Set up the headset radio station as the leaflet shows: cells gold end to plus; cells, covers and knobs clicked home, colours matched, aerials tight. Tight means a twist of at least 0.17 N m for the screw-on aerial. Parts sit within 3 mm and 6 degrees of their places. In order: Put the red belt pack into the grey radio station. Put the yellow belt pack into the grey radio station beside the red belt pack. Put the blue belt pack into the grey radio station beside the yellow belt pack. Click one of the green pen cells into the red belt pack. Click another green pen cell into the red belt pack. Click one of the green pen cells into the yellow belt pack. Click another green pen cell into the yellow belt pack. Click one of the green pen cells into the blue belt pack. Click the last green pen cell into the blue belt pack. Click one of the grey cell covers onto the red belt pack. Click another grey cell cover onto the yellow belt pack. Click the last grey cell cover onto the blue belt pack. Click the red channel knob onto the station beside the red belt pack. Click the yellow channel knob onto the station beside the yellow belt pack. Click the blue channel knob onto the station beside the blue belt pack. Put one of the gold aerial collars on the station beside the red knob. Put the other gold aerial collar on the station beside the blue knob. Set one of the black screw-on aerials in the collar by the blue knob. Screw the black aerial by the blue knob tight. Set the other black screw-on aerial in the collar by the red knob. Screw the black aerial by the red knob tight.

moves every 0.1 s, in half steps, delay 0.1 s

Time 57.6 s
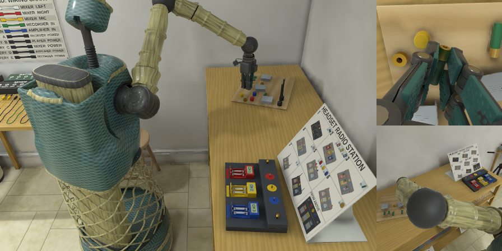C535 R572705635500600501572499570013e466590647

R475494379497558501500e501492494
R473496378497560501500e507496495
R472496380497560501500e515498495
R471496377497562501500e520500493
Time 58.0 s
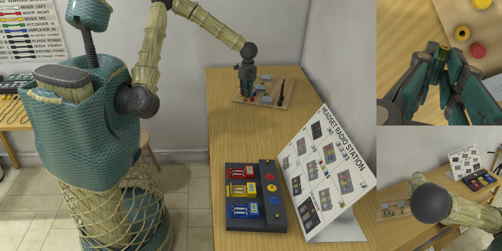C535 R566704609500600500594500534013e468588644

R473498378497562501500e527502493
R473498378497560501500e536504490
R474498377497560501500e544504488
R473496378497560501500e550504485
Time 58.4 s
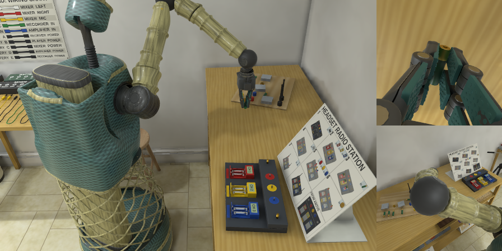C535 R561703582500600500599500490013e475587641

R473496378497562501500e558506480
R473498378497562501500e562506476
R473498378497560501500e570510471
R473496378497560501500e575510467
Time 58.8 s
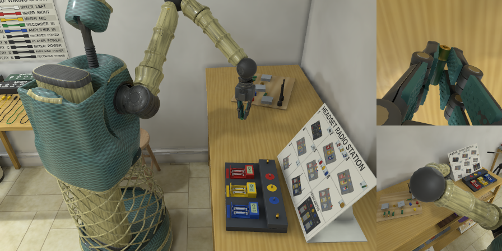C535 R555703556499600500585501447013e488587635

R473496378497560501500e579512460
R474498377497560501500e585514452
R474498377497560501500e586518446
R473496378497562501500e588520440
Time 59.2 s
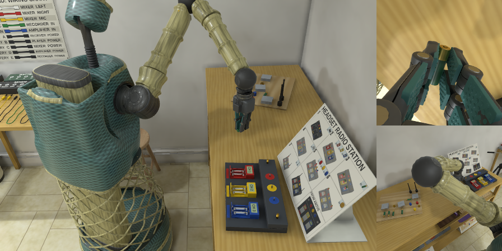C535 R550702530499600500554501416013e506589624

R473496378497562501500e588522431
R474498377497560501500e589522422
R474500377499556502500e587526414
R474506381499546502500e579522407
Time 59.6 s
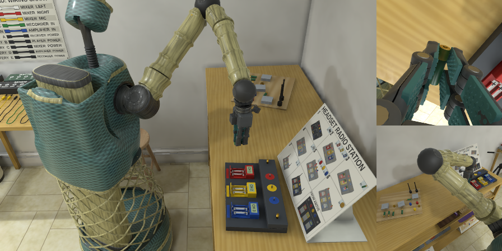C535 R544701503499600501512501401013e525593607

R476512389497532501500e569518404
R482522418497518501500e549512422
R488528449e532510445
R495518476e515508474
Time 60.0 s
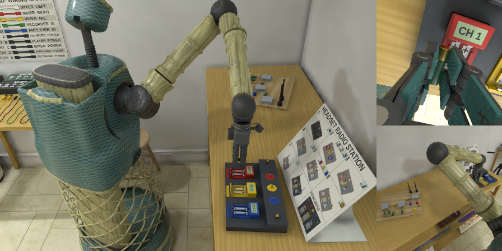C535 R540705483498600501491501400013e536595590

R497504494498500499500e504504493
hold
hold
R500508500
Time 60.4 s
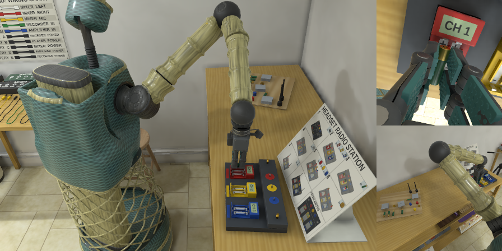C535 R540707481498600500490500400013e537596589

R503516499
R500516500
R500514500
R497514501
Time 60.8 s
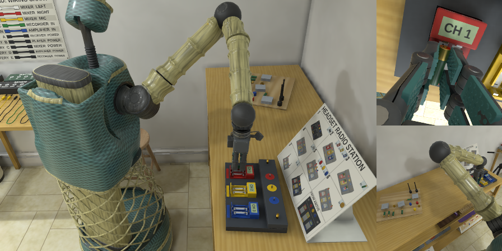C535 R540710481498600500490500400013e538596588

R497512501
R500506500
R500502500
hold
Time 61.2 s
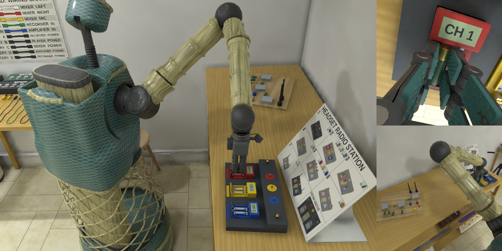C535 R540712481498600500490500400013e538597587

hold
R499500502500500500510
R499500502500500500506
hold
R498500499
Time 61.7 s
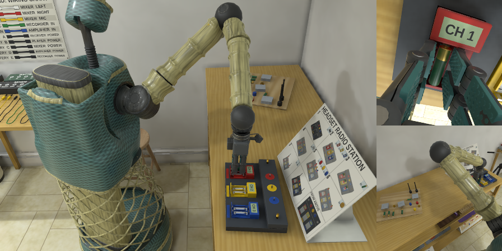C535 R540712481498600500490500400020e538597587

R498492499
R500478500
R500476500
R497486501499502497500
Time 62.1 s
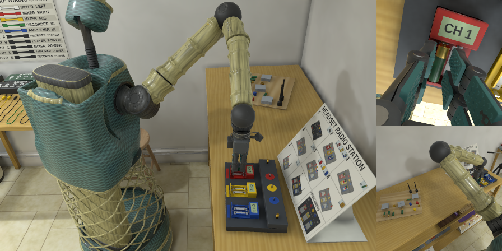C535 R540709481498600500490500400020e537596588

R498496499
R500498500501500498500
hold
hold
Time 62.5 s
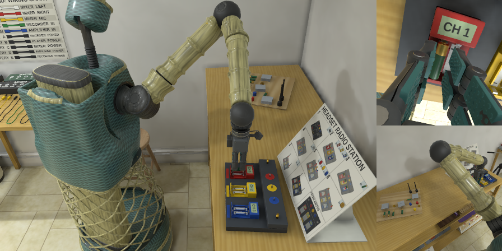C535 R540708481500600500490500401020e537595588

R498500499498500499481
hold
R499500502500500500500
R499498502
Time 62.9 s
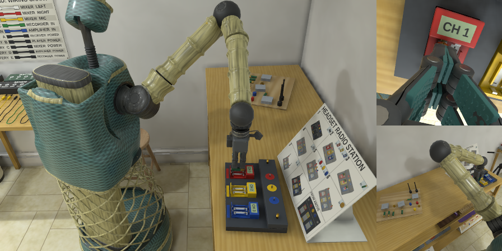C535 R540708481500600500490500401000e537595588

R499504502
R500512500
R498516499
R498514499
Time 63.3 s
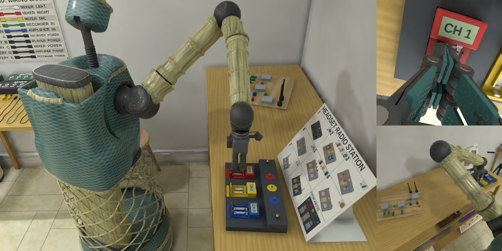C535 R540710481500600500490500401000e537595587

R497512501
hold
hold
hold
R499488502
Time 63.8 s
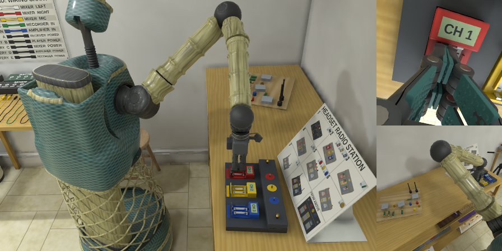C535 R540711481500600500490500401000e537595587

R500470507
R506454534500496500500e476494553
R512450567500490500524e459492583
R519462596500476500500e441488598
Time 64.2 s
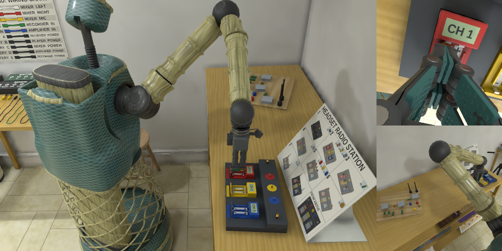C535 R541704486500600500492500400000e532594597

R523480612500462500500
R524494618502450501500
R524498618502442501500e417480579
R526500619502438501500e416482574
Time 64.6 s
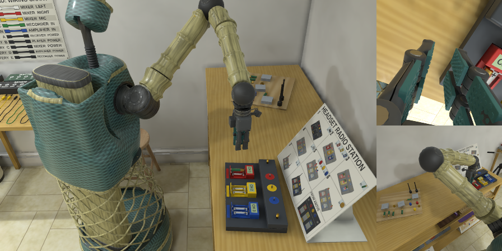C535 R546701510500600500522500403024e515591617

R525502621500438500500e414482566
R525502621501438498500e413482559
R523500620503438499500e416486549
R526502619503438499500e420488542
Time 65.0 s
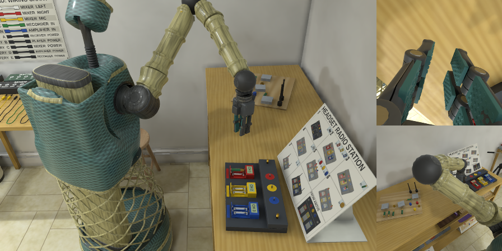C535 R551701536500600499564499423024e496588631

R526502619503438499500e426490536
R526502619503438499500
R526500619502438501500
R526500619502440501500e441494522
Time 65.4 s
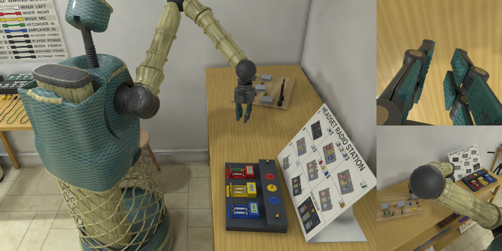C535 R557702562500600499592500460024e481587639

R528502620503440499500e448496518
R527502622503438499500e455496514
R528500620503438499500e462496510
R526502619503438499500e471496506
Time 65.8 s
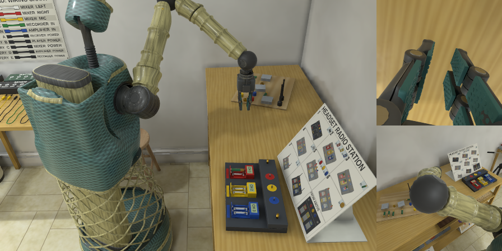C535 R562702588500600499600500505024e470587643

R527502622503438499500e476498505
R528502620503438499500e485500503
R528500620503438499500e490500501
R528500620502440501500e497502501
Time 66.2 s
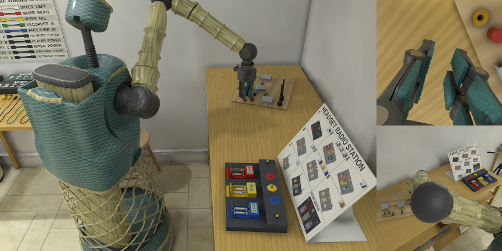C535 R567703614500600499587500549024e465588645

R528502620502440501500e503504502
R528504620503440499500e510506503
R528506620503444499500e515510506
R526510614503456499500e519518511
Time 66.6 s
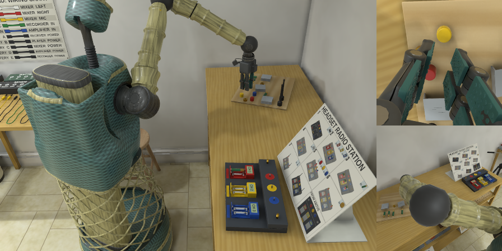C535 R573704640500600499558501582024e467590647

R526518607503468499500e521526516
R519526580503482499500e520528518
R512528548e517524514
R506518522
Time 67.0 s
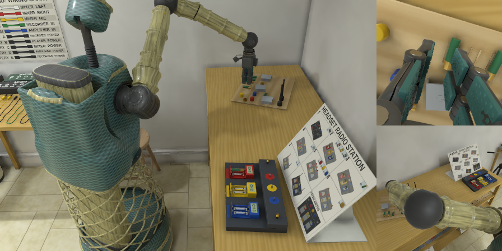C535 R577709660500600499540501592024e470596651

R503506506503500499500
hold
hold
R500518500
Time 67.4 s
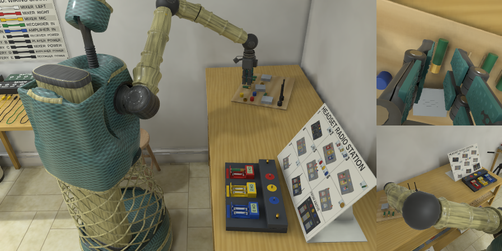C535 R577710662500600500539500592024e471597651

R498536499
R499536497
R501522498
hold
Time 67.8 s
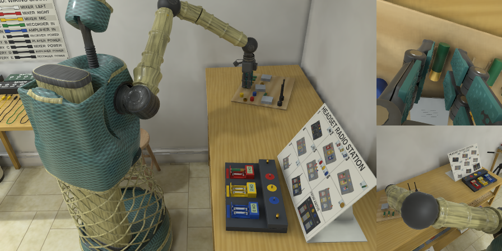C535 R578717661500600500540500592024e473599652

R497500501
R497500501500500500484
hold
hold
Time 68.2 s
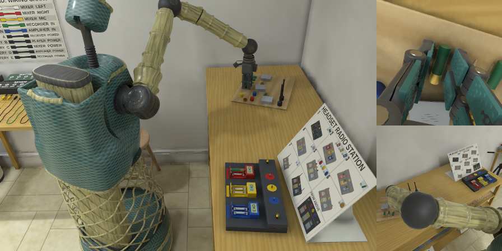C535 R577717661500600500540500592014e473599652

R500498500
hold
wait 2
R498482499
R498464492e485486494
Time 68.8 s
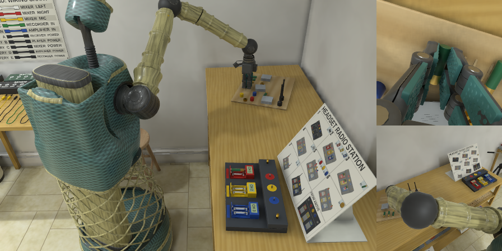C535 R577716661500600500540500592013e473598652

R491450463e480470482
R484448431500498500500e481456468
R481456401503496499500e485444457
R475474387503496499500e494444450
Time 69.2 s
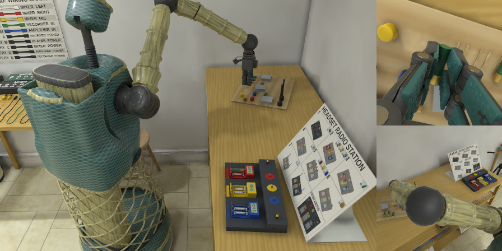C535 R575706648501600501538498592013e469589646

R473488378503496499500e502444444
R474494377503494499500e507446439
R474496377504492498500e513446434
R471496377504492498500e516448428
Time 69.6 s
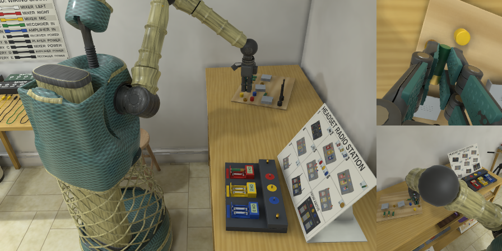C535 R569704621502600505534495594013e471577632

R473496378504494498500e518450425
R472496376504494500500e520452417
R472496376504494500500e522456413
R473496378503494499500e521458411
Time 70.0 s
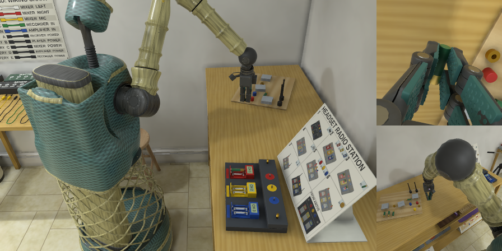C535 R564704595502599510529490595013e475566613

R473496378504494498500e522460406
R474496377504492498500
R474496377503492499500e518474416
R474496377503494499500e523496465
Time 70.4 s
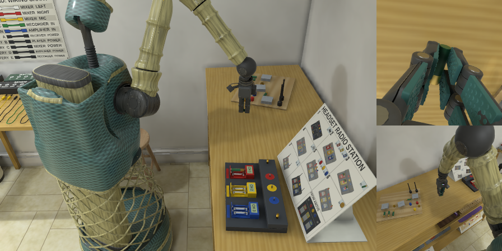C535 R558703568503599514524486596013e480557591

R473496378503494499500e530508492
R475496379503494499500e543518506
R474498377503494499500e549516491
R475498375503494499500e554516478
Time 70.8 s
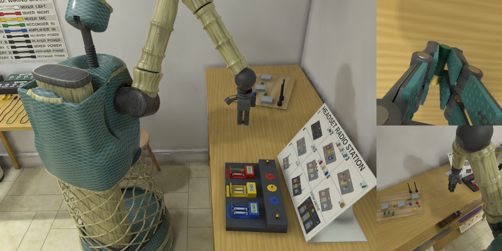C535 R553702542504598518520482596013e488559588

R473496374503494499500e564524477
R474496377504494500500e566524466
R475496379503492499500e569526457
R475496375503492499500e575530453
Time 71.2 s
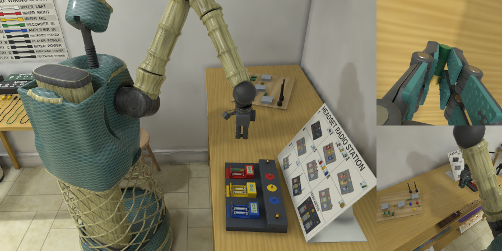C535 R547702515503597522514478596013e501563579

R475498375503494499500e574532443
R476500378504494500500e580542442
R475504379503496499500e583550439
R477512388501496498500e582552438
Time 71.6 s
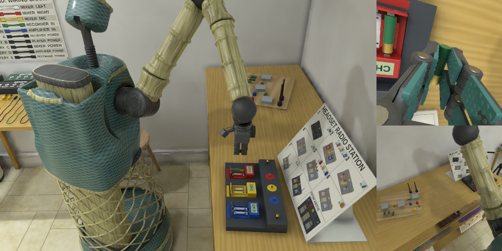C535 R542702489503597526510474596013e518571566

R482522416500498500500e559540442
R487528446e532524452
R493518475
hold
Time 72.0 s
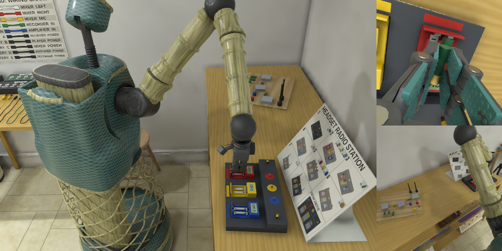C535 R540707475503596527509473596013e527577555

hold
R499498502
R498502499
R497508501e511510502
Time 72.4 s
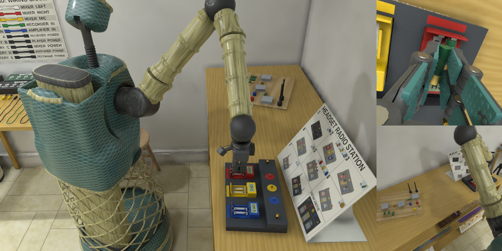C535 R539707475503597526510474596013e527577555

R495514501e520518505
R496522502e525524505
R497524501e524524502
R500514500e515514502
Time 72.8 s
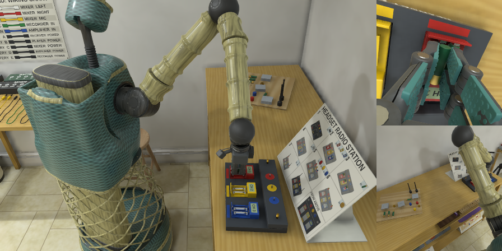C535 R539711476503597526510474596013e531582556

Re506504501
R497498501
hold
hold
